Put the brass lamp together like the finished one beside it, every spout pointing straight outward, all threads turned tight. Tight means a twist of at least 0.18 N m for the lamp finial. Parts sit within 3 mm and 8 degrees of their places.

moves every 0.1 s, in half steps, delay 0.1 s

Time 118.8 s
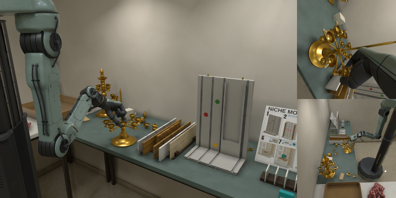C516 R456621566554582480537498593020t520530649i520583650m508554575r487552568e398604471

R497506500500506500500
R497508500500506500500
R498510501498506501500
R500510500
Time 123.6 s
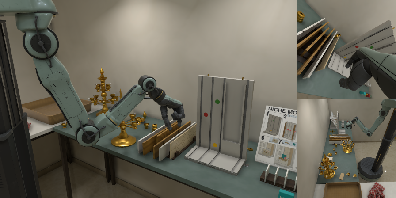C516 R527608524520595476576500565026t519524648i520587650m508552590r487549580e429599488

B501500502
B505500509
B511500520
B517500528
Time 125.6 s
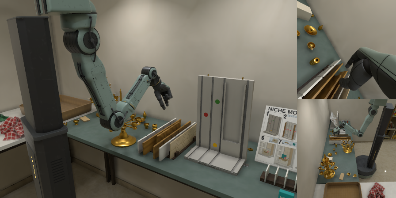C516 R520608602529595488537500593026t519524648i520587650m508552590r487549580e450599525

hold
hold
hold
B500500500
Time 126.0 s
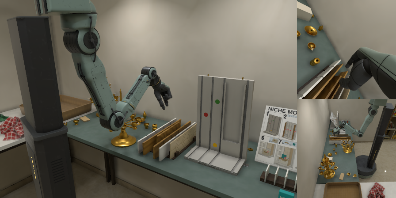C516 R520608603529595489536500593026t519524648i520587650m508552590r487549580e450599525

R500504500
R500516500e500516500
R500528500e501530502
R500526500e501528502
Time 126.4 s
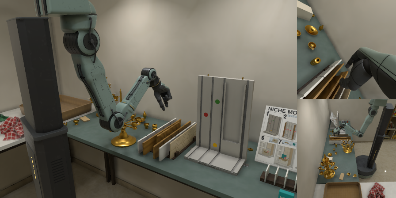C516 R520611603529595488536500593026t519524648i520587650m508552590r487549580e450600525

Re501514502
hold
hold
hold
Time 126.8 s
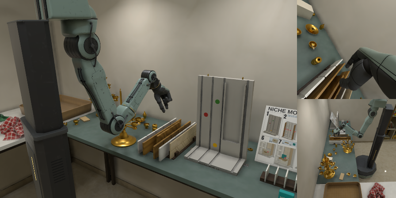C516 R520613603529595489536500593026t519524648i520587650m508552590r487549580e450604525

R500502500
R503502500
R514502502500504503500
R531504504499510506500
R557510508500520510500
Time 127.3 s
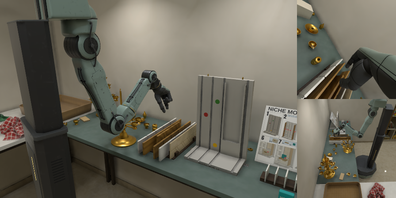C516 R522613603527595488538501592026t519524648i520587650m508552590r487549580e452603526

R583512511501528514500
R605514514502536516500
R616514515504544518500
R618518511505546519500
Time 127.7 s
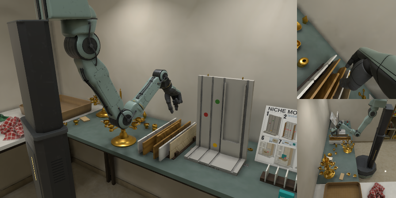C516 R541617605513598484559506581026t519524648i520587650m508552590r487549580e467596536

R613524508507544515500
R606534503507540512500
R598544499507536509500
R588550495508530507500
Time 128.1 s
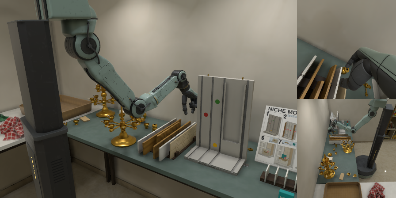C516 R564623606494599486580513559026t519524648i520587650m508552590r487549580e483584542

R576552493509526505500
R556544494508520504500
R538532496506512501500
R519520498502506499500
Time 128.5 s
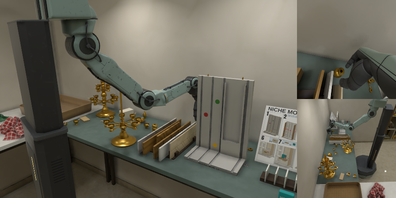C516 R578633605487599492588515545026t519524648i520588650m508552590r487549580e490578543

hold
hold
R500500500
hold
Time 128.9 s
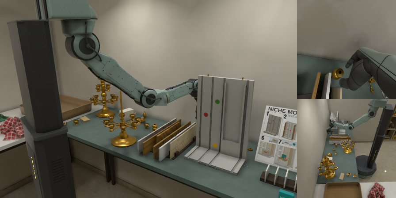C516 R580635605487599493589514543026t519524648i520588650m508552590r487549580e491577543

R498508501
R498518504
R495530507
R496536508i499501500
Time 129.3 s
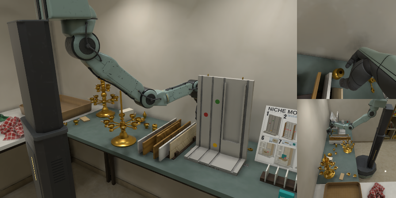C516 R580638606487599493589514543026t519524648i520588650m508552590r487549580e491576543

R496536508t500501500i499500500
R498528507502502499500t500506500i500496500m500500498r500500498
R498518504t500502500i500499500m499500500r500500499
R498508501t500504500i500496500
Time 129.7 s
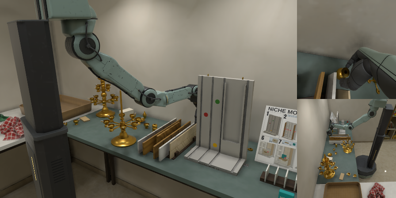C516 R579644607487599494589514542025t519526648i519587650m508552590r487549580e491576544

Rt500505500i501494500m500500501r500500501
R500500500t500509500i501491500
Rt500510500i501489500
Rt500501500i500498500
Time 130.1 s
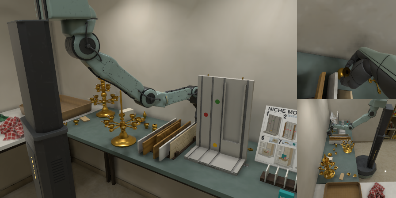C516 R579646607488599494590514542017t519531649i520582650m508552589r487549580e491576544

Rt501506498i501493498m500500497r500500497
Rt502512496i502488496m500500496r500500496
Rt502514496i502487496
Rt501515496i502485496m500500496r500500497
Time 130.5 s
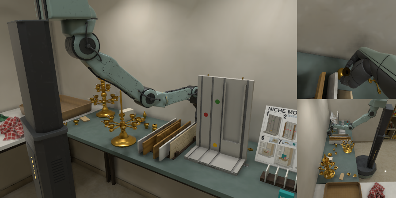C516 R579646608488599494590513542014t520533648i521580650m508552587r487549577e491576544

Rt501513497m500500496r500500497
Rm500500496r500500497
Rm500500496r500500497
Rm500500496r500501497
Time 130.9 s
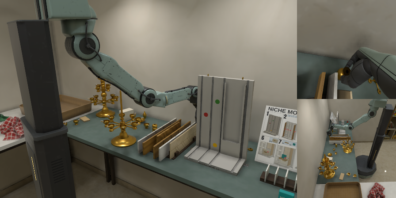C516 R579645608488599494590513542011t520535648i521578649m508552582r487549574e491576544

Ri501490498r500501497
Rm500500497r500501497
hold
R500494500t501513497m500501498r500501498
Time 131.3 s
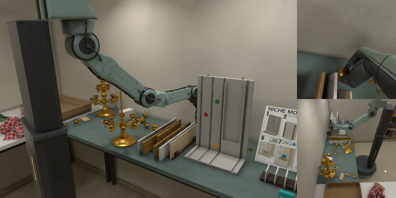C516 R579645608488599494590513542010t520535648i521576649m508552578r487550570e491576544

R500476500
R503448498502500496500t500514496i502487496m500501499r500502499
R504420492504500492500
R503418485506500485500
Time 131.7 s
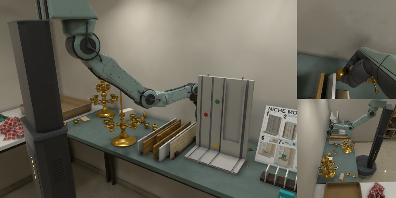C516 R579638607490599495590511542009t520537648i521577650m508554576r487551568e489579543

R504428479509500475500
R497440477511500469500
R487440477512498467500
R475438479513498464500
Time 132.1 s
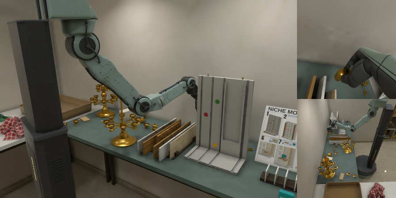C516 R580624603507600501590493542009t520537648i521577650m508554576r487552568e482587537

R462434481514498463500
R450428486516496462500
R433420492517492464500
R418416499517490464500
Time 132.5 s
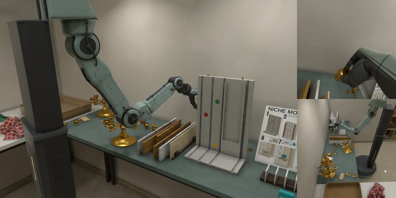C516 R572607600537592514582460542009t519537648i521577650m508554576r487552568e462601526

R407416505518490468500
R400420512519488472500
R396428520517484476500
R396436526514482482500
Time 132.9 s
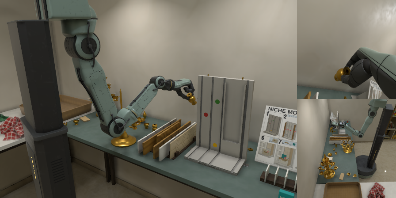C516 R554590601554579527568439541009t519537648i521577650m508554576r487552568e450605519

R394444533513482487500
R392450537513480490500
R388460542511478494500
R386470546507476499500
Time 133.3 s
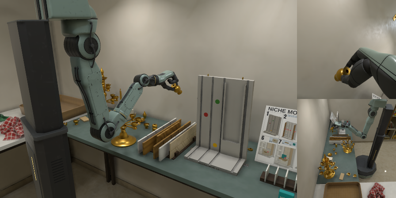C516 R531577609559569542554428543009t519537648i521577650m508554576r487552568e439608513

R387480551505474503500
R390490554502474506500t502514497i502486496
R389500557501474507500
R388508555497472510500
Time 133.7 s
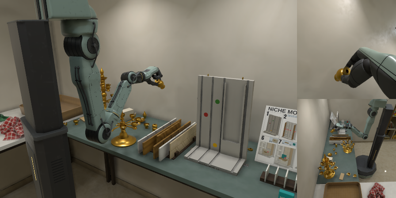C516 R506573620550568554547426549009t519537648i521577650m508554576r487552568e435608511

R387516553493472511500
R388520552490474513500
R390526551487474513500
R387532548484472512500
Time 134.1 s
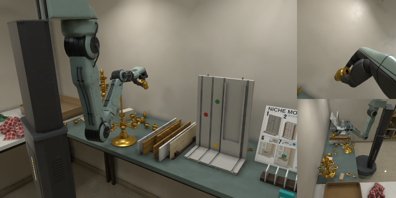C516 R482576631534573559541432561010t520536648i521577650m508554576r487552568e433608513

R387538543483472511500
R387540538480474510500
R386544533476474509500
R387548528475472507500
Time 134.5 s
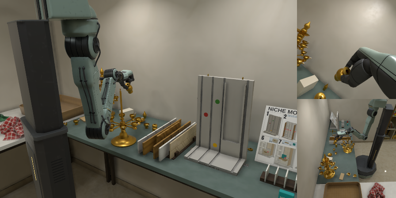C516 R456584641517583554533444576009t520537648i521577650m508554576r487552568e432608518

R388552522475472507500
R388554517474472505500
R388558509471472502500
R390564503470472501500
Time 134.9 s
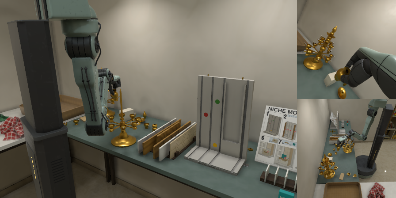C516 R432596645505592539518461590009t520537648i521577650m508554576r487552568e429606525

R396572498469470499500
R404578494468470498500
R416590490469472496500
R432600488475474497500
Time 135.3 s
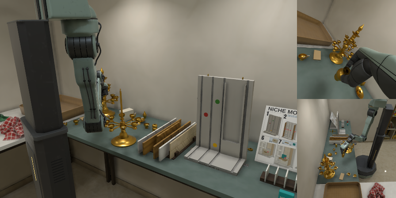C516 R409612644500599517497483599009t520537648i521577650m508554576r487552568e425604531

R454602490480482498500
R472596494486488498500
R488574497
R497550500
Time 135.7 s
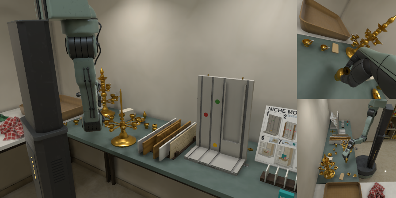C516 R398634642502600501483499599009t520537648i521577650m508554576r487552568e423604532

R500524500
hold
hold
hold
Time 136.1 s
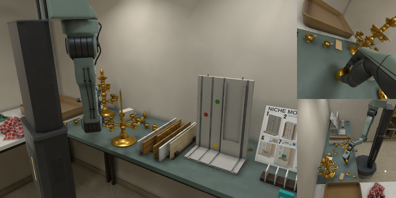C516 R397641642501600501482499598009t520537648i521577650m508554576r487552568e424605530

R502502499
R500506497
R500508497501500502500
R500508500
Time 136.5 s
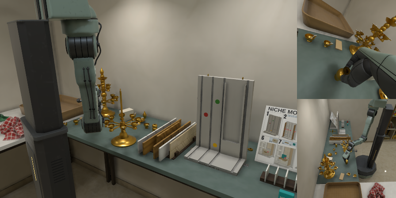C516 R397642641501600501482499598009t520537648i521577650m508554576r487552568e424605530

R502508499
R502508499
R500508500
R500508500
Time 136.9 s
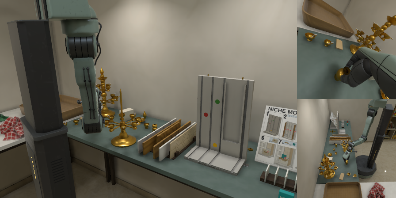C516 R397644641501600502482499598009t520537648i521577650m508554576r487552568e424605529

hold
hold
hold
Rt500511497i502489497
Rt500504499i501496499
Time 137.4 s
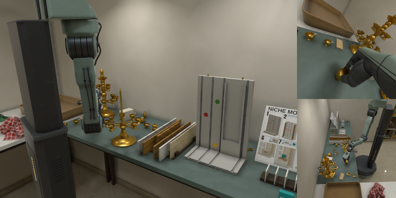C516 R397645641501600502482498598009t520537648i521577650m508554576r487552568e424605529

Rt500499500i500501500
hold
Rt500499500
Ri500501500
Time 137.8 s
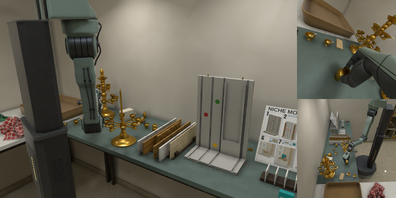C516 R397645641501600502482498598012t520535649i521578650m508554576r487552568e424605529

Rt500498500i499503500
Rt500492500i499508500m500499503r500499503
R500500500t500488500i499512500m500500507r500497507
Ri499508500m500500507r500497508
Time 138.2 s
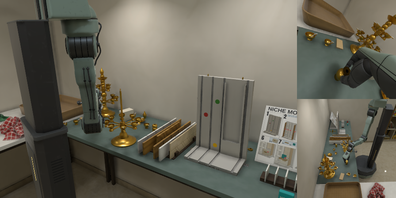C516 R397645641501600502482499598016t520532649i520581650m508553576r487552568e424605529

Rt500496500i500502500m500500507r500498508
R500498500t499500500i500499500m500500506
R503486500m500499506r500500503
R507472502m500500503r500500502
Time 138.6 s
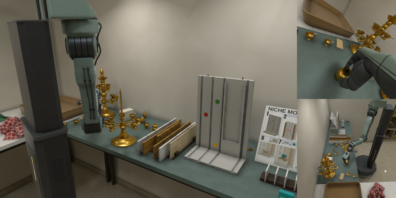C516 R397645641501600502482499598028t520524649i520588650m508553586r487549578e424605529

R511456501m500500502
R516448500499502498500i500499500
R529446495498510497500t500504500i500497500
R541452491498516497500t500501500i500499500
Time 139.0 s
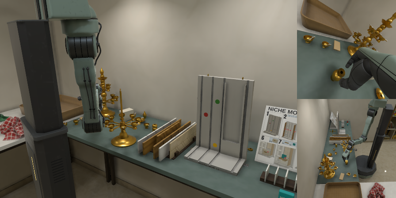C516 R400637641501600502483499599027t519524649i520588650m508553589r487548580e424604531

R538466490499512498500
R529480492499506498500
R516492495t500499500
hold
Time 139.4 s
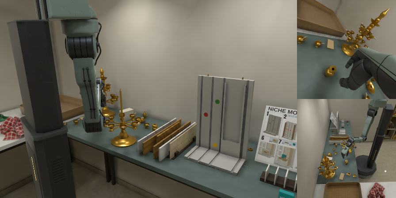C516 R408629639502600501491500600025t519525649i520587650m508553589r487548580e425604531

hold
hold
R500496500
R500486500e500486500
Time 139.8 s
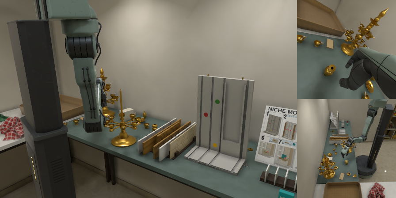C516 R408629639503600500492500600026t519525649i520587650m508553589r487548580e425604531

R500472500e500468500
R500458500e500458500
R500450500e500456503
R500448500e498456504
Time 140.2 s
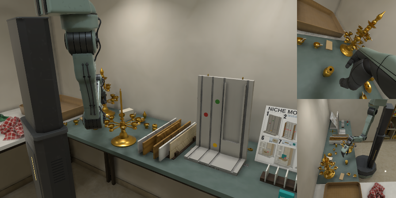C516 R408621639503600500492500600026t519525649i520587650m508553589r487548580e425596531

R500454500e498458501
R500458500e500460500
R500460500e500460500
R500460500e500460500
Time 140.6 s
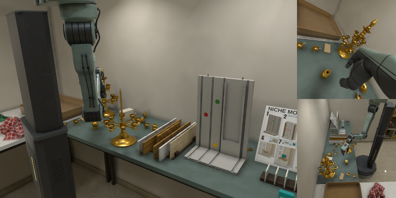C516 R408612639503600500492500600026t519525649i520587650m508553589r487548580e425589531

R500460500e500460500
R500460500e500460500
R500462500e499460498
R499470498e499460496
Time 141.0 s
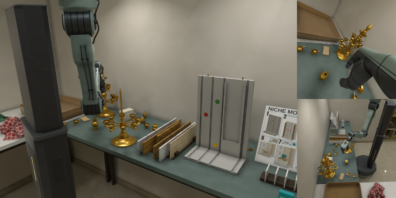C516 R408603639503600500492500600026t519525649i520587650m508553589r487548580e425580532

R500482497e501470494
hold
hold
hold
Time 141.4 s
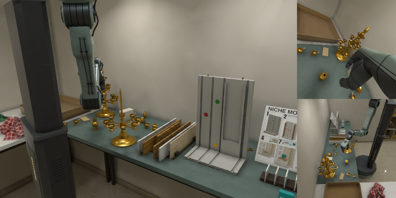C516 R408599639503600500492500600026t519525649i520587650m508553589r487548580e425574531

hold
hold
B500500503
B500500513
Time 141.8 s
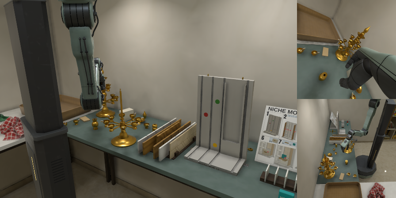C516 R408599639503600500492500600026t519525649i520587650m508553589r487548580e425574531

B500500527
R498500501 B500500540
R496500501 B500500549
B500500552
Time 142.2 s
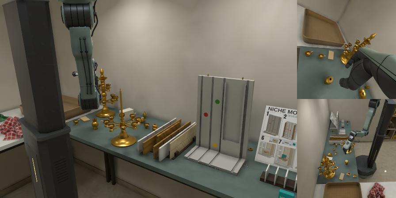C516 R394599638502600500482500598026t519525649i520587650m508553589r487548580e422574531

B500500551
B500500544
B500500534
B500500520
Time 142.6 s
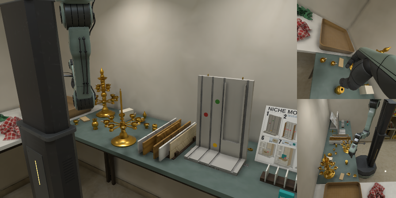C516 R372599633503600501468500595026t519525649i520587650m508553589r487548580e416574532

B498500507
R503500500 B489500500
B475500499
B463500499
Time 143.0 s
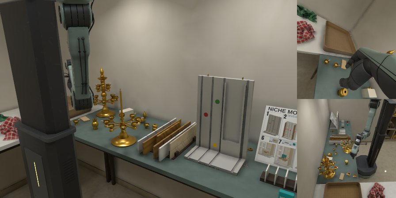C516 R368599631502600500466500594026t519525649i520587650m508553589r487549580e413574531

B455500499
R495496494 B452500500
B454500500
B462500500
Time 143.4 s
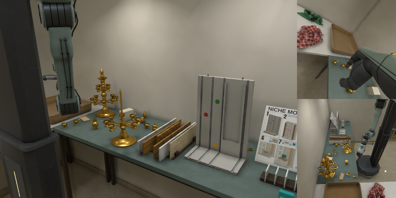C516 R354598612503600501466500594026t519525649i520587650m508553589r487549580e399574512

B473500500
B488500500
hold
hold
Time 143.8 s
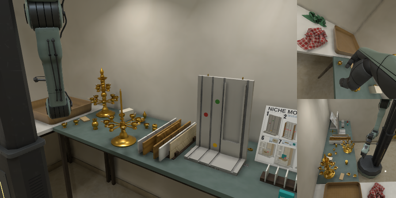C516 R349598606503600501466500594026t519525649i520587650m508553589r487549580e394574506

hold
hold
hold
hold
